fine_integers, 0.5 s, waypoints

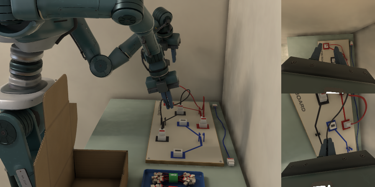R 471 85 883, 28 17 -95, 96 -5 27, 3. L 457 341 1000, 12 45 -88, 96 -27 -1, 40. Base. Camera 492 -1166 1335, -10 95 -31, 99 10 0
47082,8474,88344,21656,21163,4893,294,45706,34088,99954,-22232,-16854,-5425,3978,0,0,0

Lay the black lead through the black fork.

45029,8298,85772,20441,22231,4162,25,45713,34076,99947,-22233,-16853,-5426,3978,0,-4,0
